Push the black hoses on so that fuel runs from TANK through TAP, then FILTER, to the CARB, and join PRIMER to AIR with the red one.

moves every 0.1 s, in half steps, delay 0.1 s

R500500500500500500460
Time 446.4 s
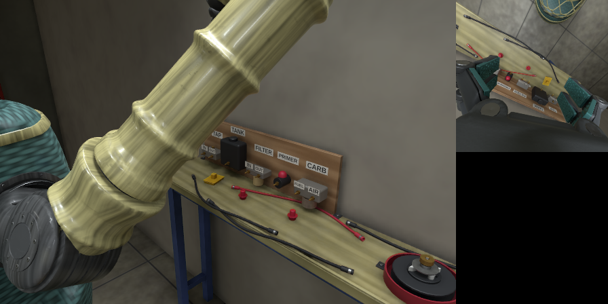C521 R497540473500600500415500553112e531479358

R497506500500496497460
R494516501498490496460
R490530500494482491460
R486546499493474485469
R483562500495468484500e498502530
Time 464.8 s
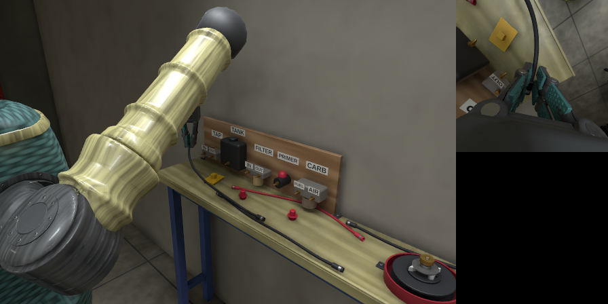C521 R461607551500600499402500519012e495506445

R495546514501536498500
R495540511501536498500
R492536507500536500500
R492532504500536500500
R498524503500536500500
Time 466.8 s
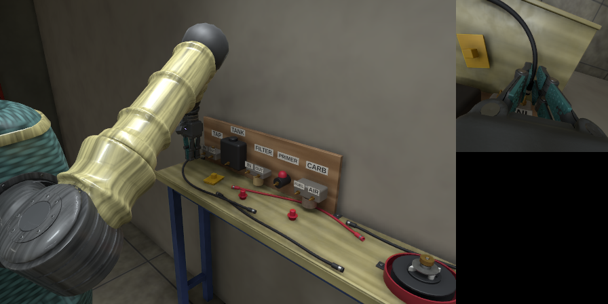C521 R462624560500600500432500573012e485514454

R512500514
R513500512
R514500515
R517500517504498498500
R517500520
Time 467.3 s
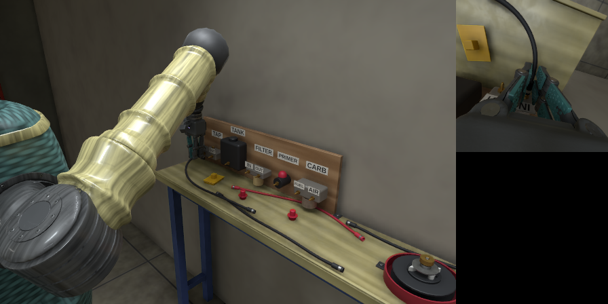C521 R464623562500600499432501574012e485517455

R521500523505500496500
R521500525
R519500521e505508504
R521500523508498496500e506504502
hold
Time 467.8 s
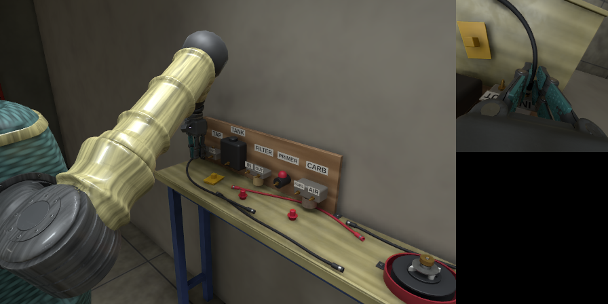C521 R465623563501600499432501574012e485518456

hold
R513500517507500498500
R507500510506500499500
R502500504503500500500
R497500498
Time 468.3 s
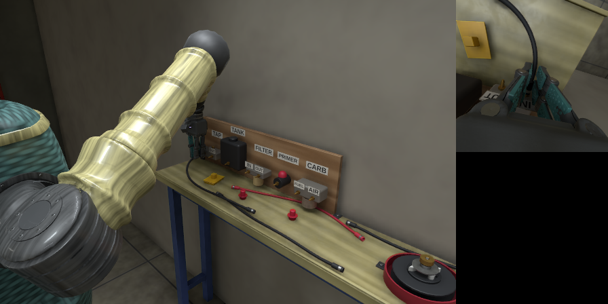C521 R465623563500600499432501573012e486518456

hold
R498500496500500500500
hold
hold
R497500498499500502514
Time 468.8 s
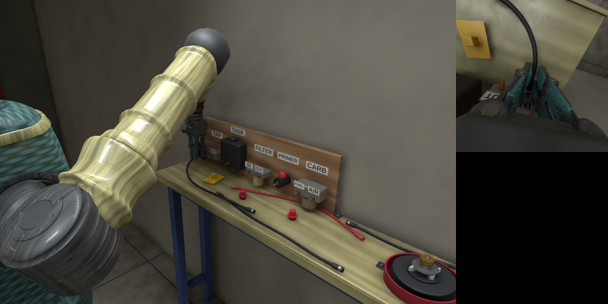C521 R465624563501600500432500573012e486516455

hold
hold
hold
R498492496
R491478491
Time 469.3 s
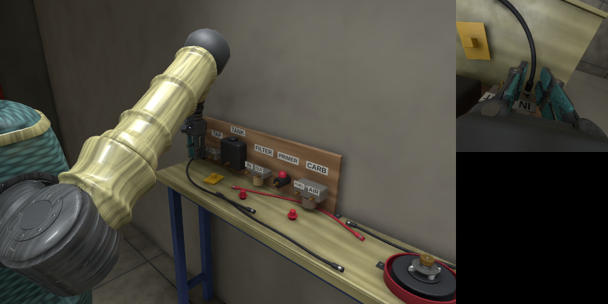C521 R465624563500600500432500573026e486517455

R486466475
R483466453500502500500e509448467
R496474438500508500500e518444459
R521490431500518500500e525450456
R536504430500528500500e526456457
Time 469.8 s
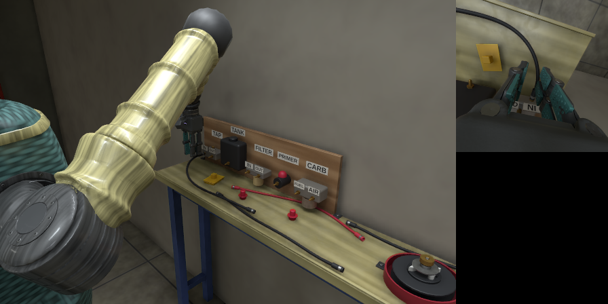C521 R464617550500600501437500578026e489503446

R543510435499534502500e522460459
R544510436497536500500e518464461
R544510436498538499500e517466463
R544512436500538500500
R546510434500538500500
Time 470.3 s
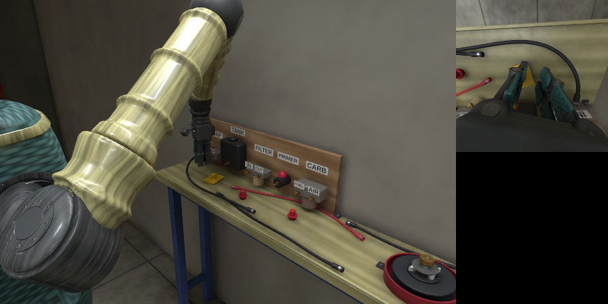C521 R475619533500600501464500593026e493495437

R543510435497536500500
R544510436497536500500
R546510437498538499500e509472464
R544510436500538500500
R544510436500536500500
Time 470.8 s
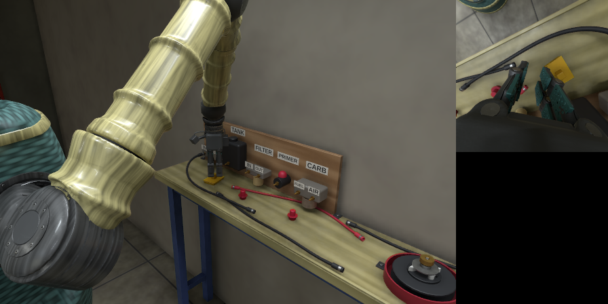C521 R487622516500600500499500600026e496486427

R544512436498536499500
R544510436498536499500
R544510436498536499500e504478471
R544510436500538500500e507482470
R543512437500538500500e503482475
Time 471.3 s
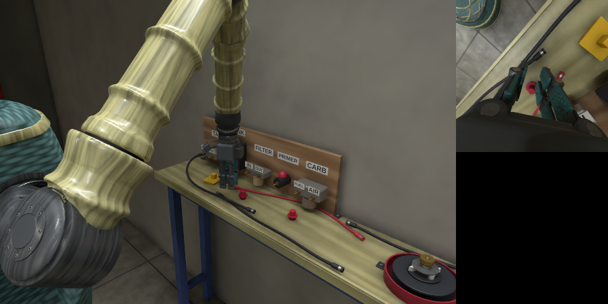C521 R499625498500600500533500594026e497479418

R540510442498536499500e498484479
R534508450498536499500
R528506458498536499500
R523504465500536500500
R517504473500532500500
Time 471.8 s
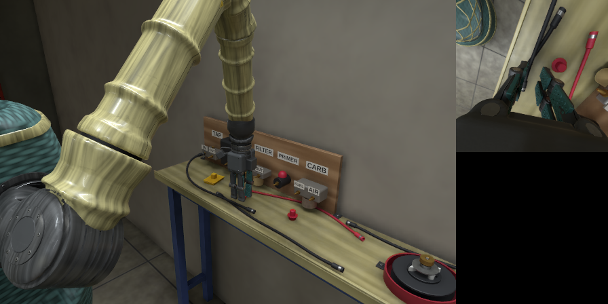C521 R509628484500600500564500577026e496475413

R513504482498522499500
R507502490498512499500
hold
hold
hold
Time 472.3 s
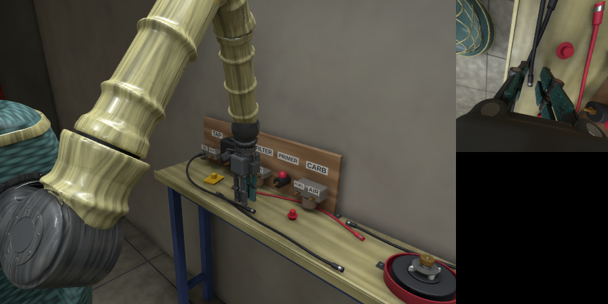C521 R512629480500600500574500567026e494473412

R510502490502494501481
R524504480504488505500
R542506466507480508500e584512440
R556510457510474510500e602520421
R555514456509478509500e592524428
